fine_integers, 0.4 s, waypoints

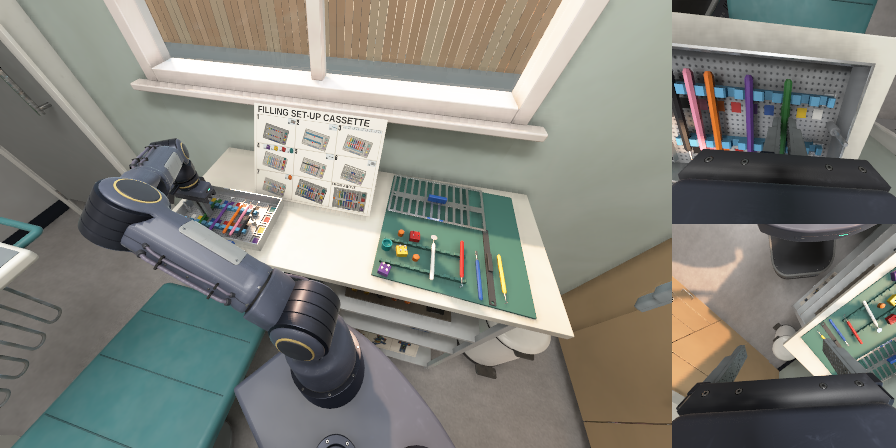R 412 -166 310, 0 0 -100, 0 100 0, 110. L 9 737 25, 0 -1 -100, -61 79 -1, 9. Base. Head 52 52. Camera 18 61 621, 39 48 -78, 78 -62 0
41226,-16620,30960,-5,-31401,14,11000,887,73750,2487,10155,-29723,106,871,0,0,0,8993,9011

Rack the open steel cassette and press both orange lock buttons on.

41229,-16630,30959,-8,-31406,15,11000,826,73727,3399,10170,-29718,80,2371,5,-6,0,8991,9011
